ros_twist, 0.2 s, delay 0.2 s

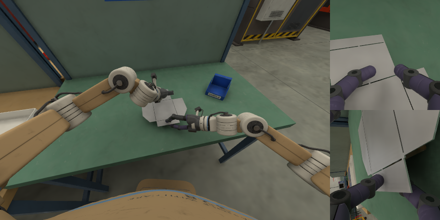R 389 -2 43, 27 87 -42, -12 -40 -91, 2, tips 0 -9 147, 0 9 146. L 537 27 82, 71 -26 -65, -6 -95 31, 24, tips 0 20 146, 0 -20 146. Base. Head 3 50. Camera 101 3 477, 64 3 -77, 5 -100 0

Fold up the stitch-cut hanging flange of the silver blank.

right_twist: {linear: {x: -0.026, y: -0.008, z: 0.003}, angular: {x: 0.00, y: 0.00, z: 0.02}}
right_gripper: {position: 0.000}
right_thumb: {thumb_x: 0.000, thumb_y: 0.056, thumb_z: -0.025}
right_index: {index_x: 0.000, index_y: -0.063, index_z: -0.034}
left_twist: {linear: {x: 0.002, y: 0.002, z: -0.003}, angular: {x: 0.00, y: 0.00, z: 0.00}}
left_gripper: {position: 0.024}
left_thumb: {thumb_x: 0.000, thumb_y: 0.000, thumb_z: 0.000}
left_index: {index_x: 0.000, index_y: 0.000, index_z: 0.000}
cmd_vel: {linear: {x: 0.000, y: 0.000}, angular: {z: 0.00}}
head: {pan: 0.00, tilt: 0.00}
